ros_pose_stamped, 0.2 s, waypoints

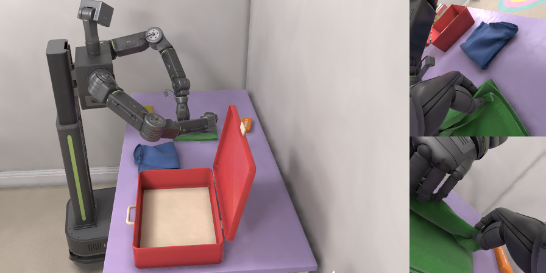R 565 -157 65, 16 47 -87, 27 83 49, 0, tips 13 41 101, 18 50 106, 2 46 105, -10 40 102, -24 43 92. L 429 -123 67, 2 23 -97, 12 97 23, 0, tips 13 -38 102, 14 -52 105, 3 -48 105, -11 -45 103, -23 -45 92. Base. Camera 103 -1968 1097, 21 84 -51, 97 -24 0
right_pose: {position: {x: 0.5650, y: -0.1573, z: 0.0655}, orientation: {x: 0.155, y: 0.954, z: 0.252, w: 0.043}}
right_gripper: {position: 0.0000}
right_thumb: {thumb_x: 0.0132, thumb_y: 0.0413, thumb_z: 0.1006}
right_index: {index_x: 0.0183, index_y: 0.0500, index_z: 0.1064}
right_middle: {middle_x: 0.0021, middle_y: 0.0463, middle_z: 0.1050}
right_ring: {ring_x: -0.0104, ring_y: 0.0404, ring_z: 0.1024}
right_little: {little_x: -0.0236, little_y: 0.0428, little_z: 0.0921}
left_pose: {position: {x: 0.4288, y: -0.1226, z: 0.0669}, orientation: {x: 0.060, y: 0.991, z: 0.117, w: 0.001}}
left_gripper: {position: 0.0000}
left_thumb: {thumb_x: 0.0130, thumb_y: -0.0380, thumb_z: 0.1019}
left_index: {index_x: 0.0140, index_y: -0.0525, index_z: 0.1054}
left_middle: {middle_x: 0.0034, middle_y: -0.0479, middle_z: 0.1047}
left_ring: {ring_x: -0.0106, ring_y: -0.0449, ring_z: 0.1028}
left_little: {little_x: -0.0229, little_y: -0.0452, little_z: 0.0919}
base: {forward: 0.0000, left: 0.0000, turn_left: 0.000}

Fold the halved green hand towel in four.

right_pose: {position: {x: 0.5642, y: -0.1622, z: 0.0468}, orientation: {x: 0.154, y: 0.948, z: 0.274, w: 0.046}}
right_thumb: {thumb_x: 0.0164, thumb_y: 0.0597, thumb_z: 0.0897}
right_index: {index_x: 0.0161, index_y: 0.0293, index_z: 0.0972}
right_middle: {middle_x: 0.0037, middle_y: 0.0379, middle_z: 0.1007}
right_ring: {ring_x: -0.0104, ring_y: 0.0406, ring_z: 0.1023}
right_little: {little_x: -0.0233, little_y: 0.0444, little_z: 0.0921}
left_pose: {position: {x: 0.4275, y: -0.1268, z: 0.0484}, orientation: {x: 0.058, y: 0.989, z: 0.136, w: 0.002}}
left_thumb: {thumb_x: 0.0166, thumb_y: -0.0607, thumb_z: 0.0891}
left_index: {index_x: 0.0164, index_y: -0.0334, index_z: 0.0978}
left_middle: {middle_x: 0.0041, middle_y: -0.0411, middle_z: 0.1016}
left_ring: {ring_x: -0.0104, ring_y: -0.0444, ring_z: 0.1024}
left_little: {little_x: -0.0228, little_y: -0.0461, little_z: 0.0919}
base: {forward: -0.0005, left: 0.0000, turn_left: 0.000}
